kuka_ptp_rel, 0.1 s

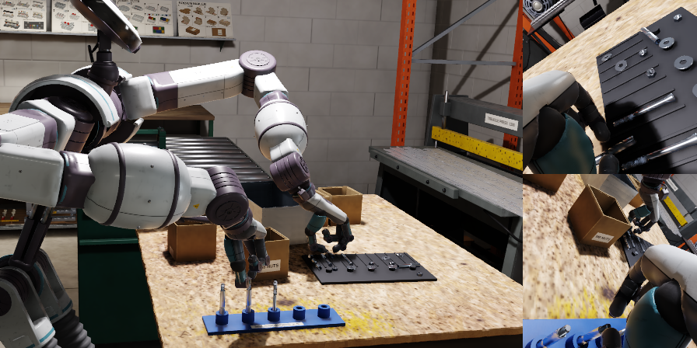R joints 84 98 -75 126 115 -45 -57, 485 -390 93, 18 2 -98, 35 93 8, 6, tips 24 39 133, 26 77 135, 8 54 93. L joints 125 28 -125 114 53 -71 116, 690 59 13, -1 0 -100, -95 -32 1, 8, tips 24 -38 133, 26 -79 135, 9 -54 93. Torso joints 499. Base. Camera 481 -1726 615, 1 98 -21, 100 0 4

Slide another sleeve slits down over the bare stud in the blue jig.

R: GRIP(5.7)
L: PTP_REL {A1 -0.10, A2 0.00, A3 -0.01, A4 0.01, A5 -0.12, A6 -0.02, A7 0.06}
L: GRIP(7.9)
